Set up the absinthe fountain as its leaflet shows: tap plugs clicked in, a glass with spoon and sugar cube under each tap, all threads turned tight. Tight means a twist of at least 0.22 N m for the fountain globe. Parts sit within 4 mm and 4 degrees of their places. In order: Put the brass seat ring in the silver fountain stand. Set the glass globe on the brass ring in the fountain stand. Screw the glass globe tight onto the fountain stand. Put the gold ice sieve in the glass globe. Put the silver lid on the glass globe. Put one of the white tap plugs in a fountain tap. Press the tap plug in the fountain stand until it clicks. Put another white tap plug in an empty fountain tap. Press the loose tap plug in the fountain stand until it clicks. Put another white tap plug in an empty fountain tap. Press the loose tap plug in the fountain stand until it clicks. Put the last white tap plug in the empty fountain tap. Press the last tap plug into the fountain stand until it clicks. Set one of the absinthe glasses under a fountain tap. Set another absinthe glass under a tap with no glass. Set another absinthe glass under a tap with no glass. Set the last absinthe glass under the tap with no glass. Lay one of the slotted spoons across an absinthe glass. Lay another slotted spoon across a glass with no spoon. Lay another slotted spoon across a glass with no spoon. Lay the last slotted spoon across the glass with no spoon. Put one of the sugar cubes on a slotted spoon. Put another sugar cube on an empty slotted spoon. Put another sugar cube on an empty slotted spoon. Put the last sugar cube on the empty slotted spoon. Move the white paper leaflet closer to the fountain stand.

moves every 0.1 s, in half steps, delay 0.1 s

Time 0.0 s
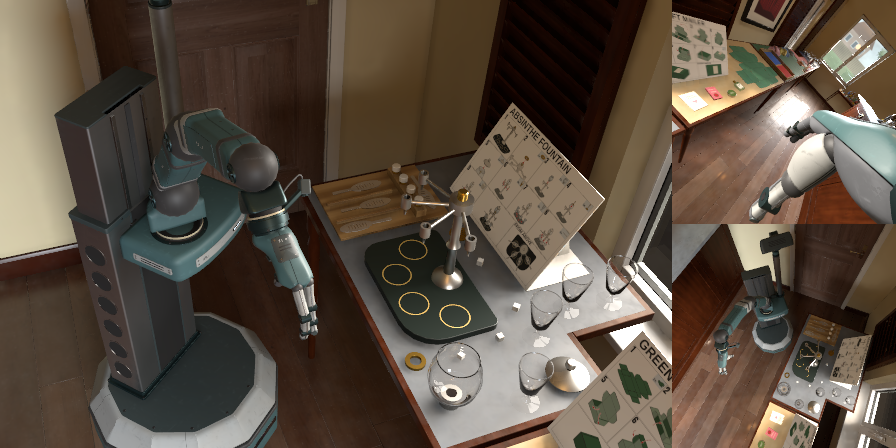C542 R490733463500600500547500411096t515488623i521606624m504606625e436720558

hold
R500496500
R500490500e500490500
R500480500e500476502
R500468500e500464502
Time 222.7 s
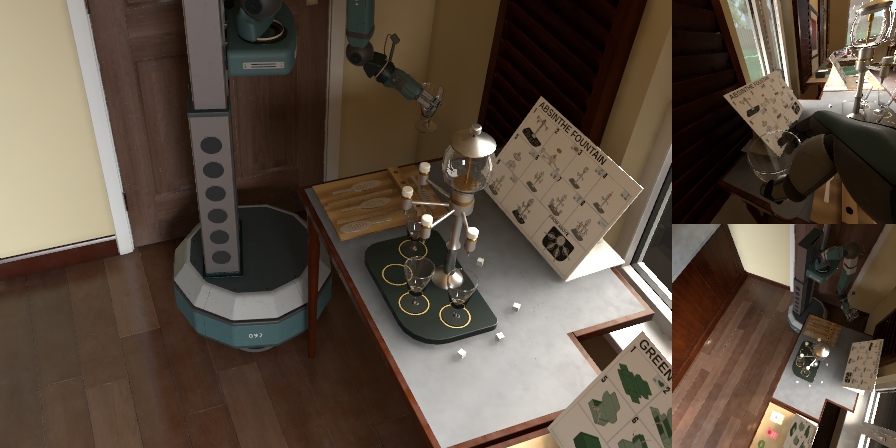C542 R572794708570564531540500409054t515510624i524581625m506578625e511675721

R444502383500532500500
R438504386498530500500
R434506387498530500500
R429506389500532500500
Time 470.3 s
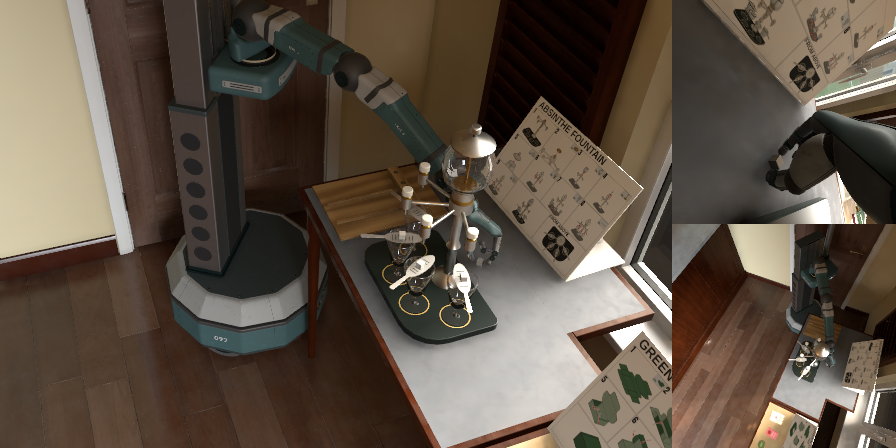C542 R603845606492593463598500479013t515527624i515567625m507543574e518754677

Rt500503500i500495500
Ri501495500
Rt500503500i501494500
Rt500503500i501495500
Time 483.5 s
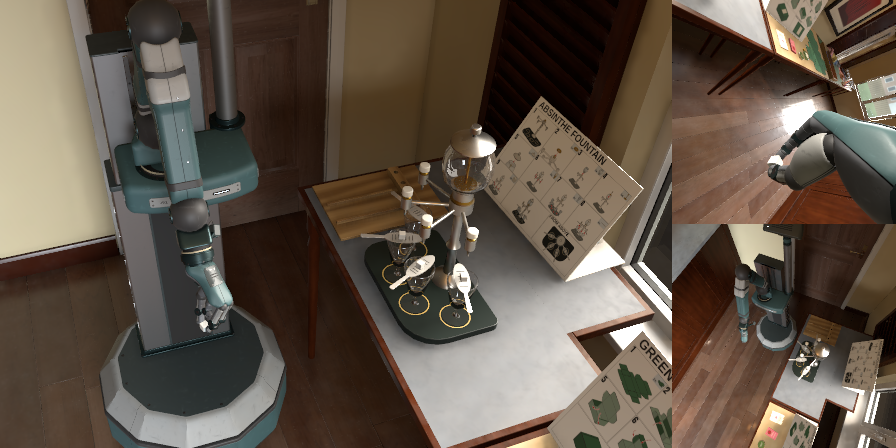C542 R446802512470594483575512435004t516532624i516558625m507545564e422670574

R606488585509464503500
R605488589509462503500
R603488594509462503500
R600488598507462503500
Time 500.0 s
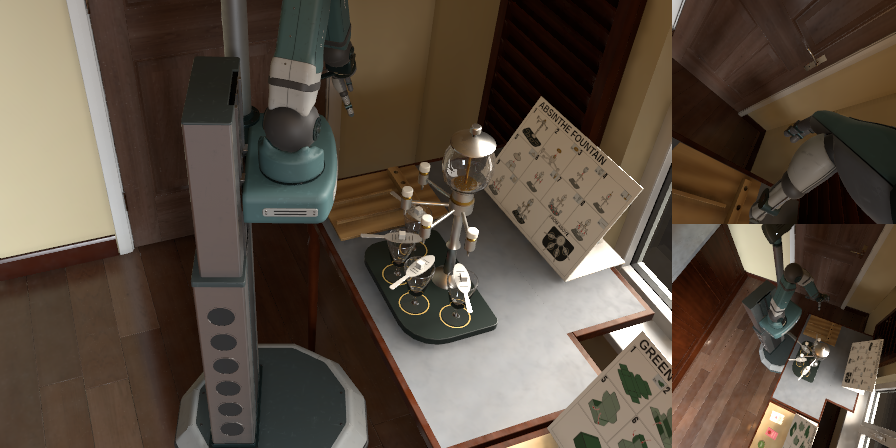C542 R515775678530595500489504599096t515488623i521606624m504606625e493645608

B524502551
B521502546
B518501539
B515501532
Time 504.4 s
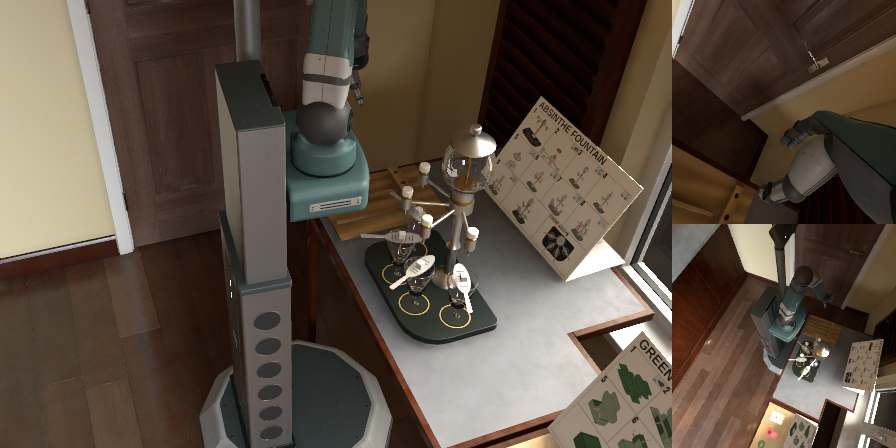C542 R525773683526597498489505599061t515509624i521584625m504587625e507644612

R630486466497542507500t500510500i500495500m500488500
R632484466497542507500t500502500i500495500m500490500
R632482464497542507500t500502500i500496500m500495500
R632480462499540506500t500499500i500499500m500501500
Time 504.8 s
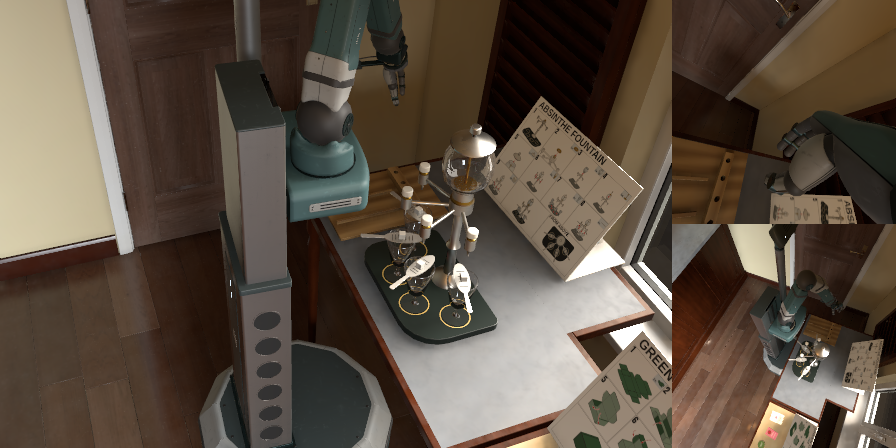C542 R550771677518598489520508598036t515522624i521573625m504573625e514644610

R632478462499538504500t501509498i500495499m500498499
R632478462499538506500t500502500i500499500m500498500
R632478462499536506500t500508499i500494499m500496500
R629480460499534506500t500497501i500501501m500501501
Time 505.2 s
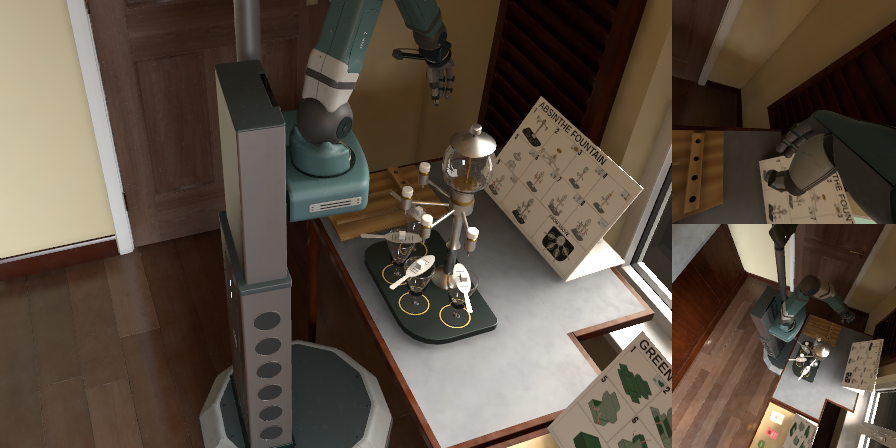C542 R577766671508598483547511587029t516526623i521568625m504570625e522646608

R629482460501534506500t500498500m500501500
R629488460501532506500t500497501m500501500
R629492460501530506500
R629500460501528504500
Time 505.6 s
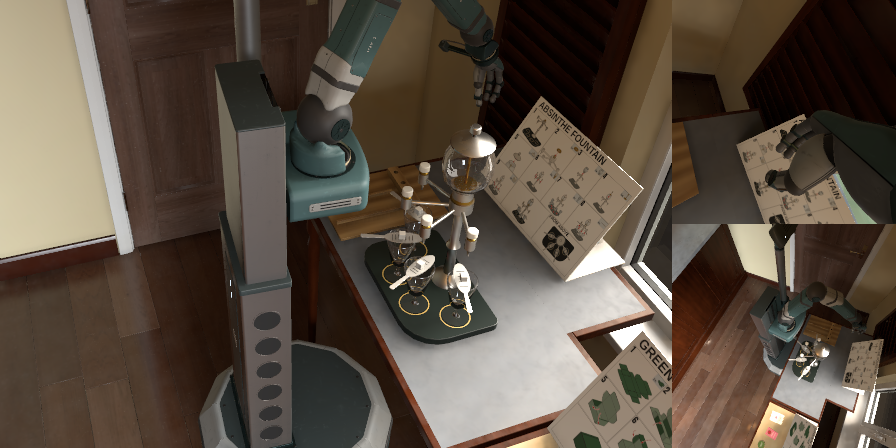C542 R604762664498598482567514573030t515524624i521569626m504570625e534650609

R628506460501526504500
R628512460501526506500
R626518463501526506500
R624524463503524504500
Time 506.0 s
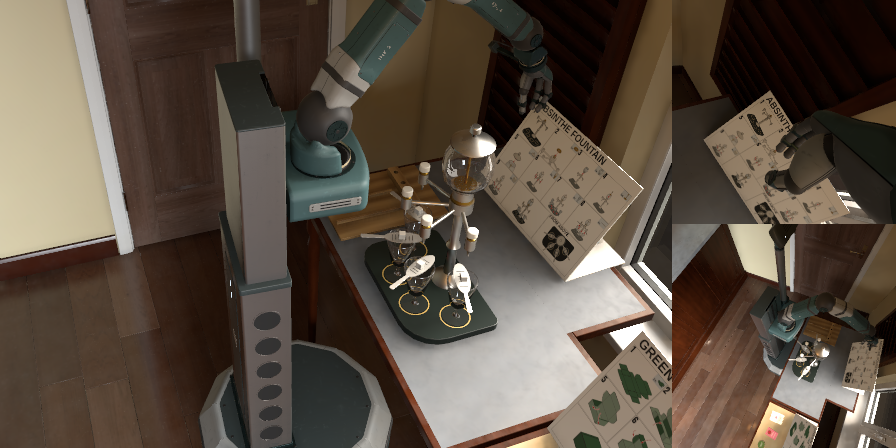C542 R631763657490598484580518557031t515524625i521569626m504570625e549660610

R620528464503522504500
R610530467502518502500
R597530471502516502500
R575526476502512502500
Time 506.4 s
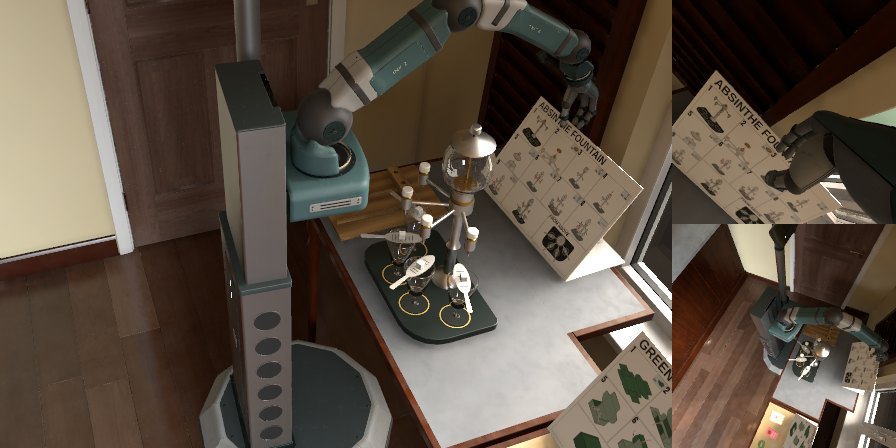C542 R656769650483598487587521544031t515524625i521569626m504570625e566677610

R554520484500508502500
R531510489
hold
hold
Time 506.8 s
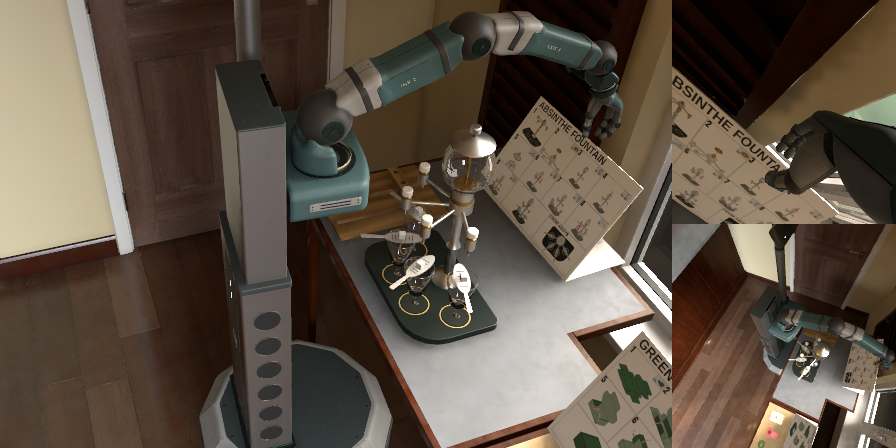C542 R668773647480597489590523538031t515524625i521569626m504570625e574690610

hold
R504508501
R511516504
R513526504
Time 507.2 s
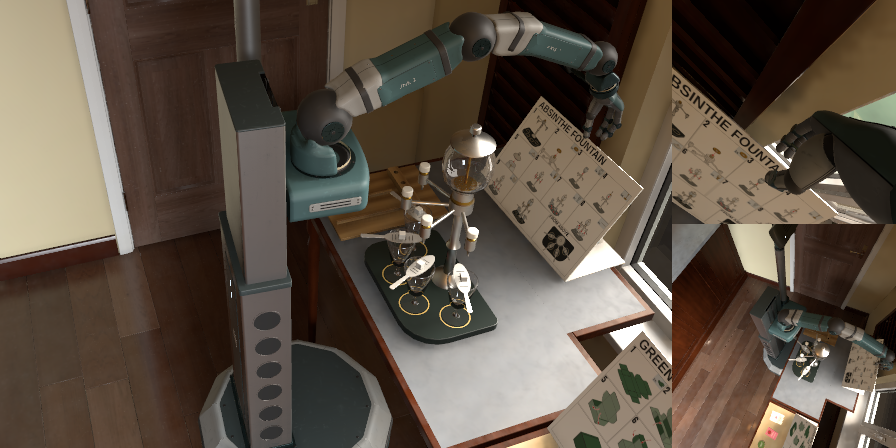C542 R669774647481597489590522538031t515524625i521569626m504570625e574691610

R513530504
R509534503
R502534502
R498530500
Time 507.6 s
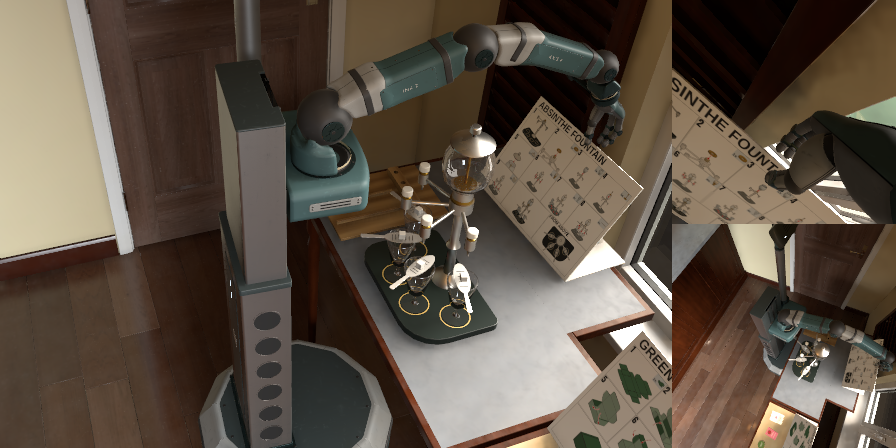C542 R671780648480597488590523538031t515524625i521569626m504570625e577698611

R493528497
R493520497
R493514497
hold
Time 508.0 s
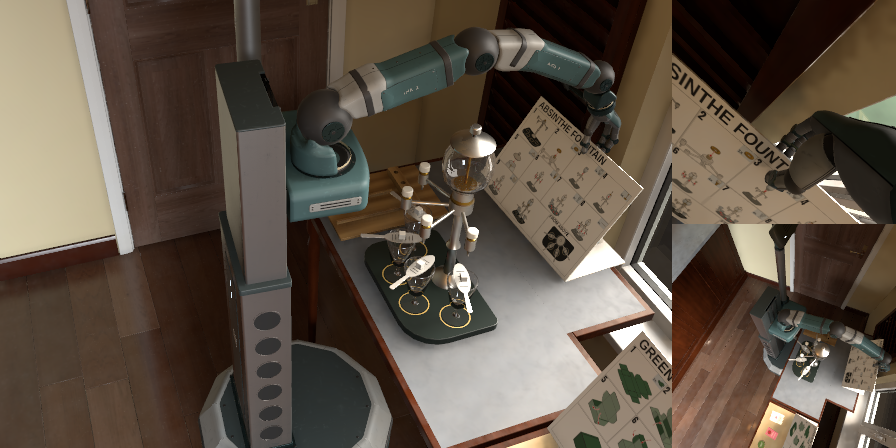C542 R670786647480597489590522538031t515524625i521569626m504570625e577699611

hold
R500500500
hold
Rt500506500i500494500m500495500
hold
Rt500506500i500493500m500495500
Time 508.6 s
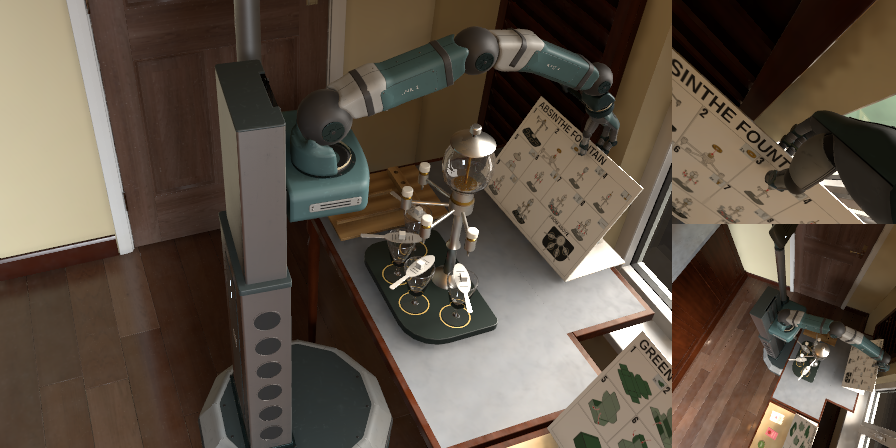C542 R670787647481597489590522538029t515525625i521568626m504569625e577699611

Rt500505500i500493500m500495500
Rt500504500i500493500m500495500
Rt500505500i500493499m500495500
Rt500505500i500493499m500495500
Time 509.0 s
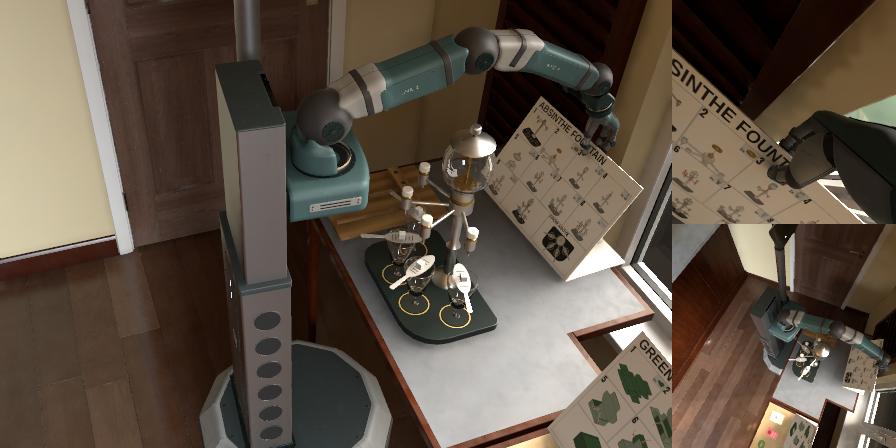C542 R670787647481597489590522538014t515532625i521559626m504562625e577699611

Rt500505500i500494500m500495500
Rt500505500i500495500m500495500
Rt499500500m500495500
Rm500495500
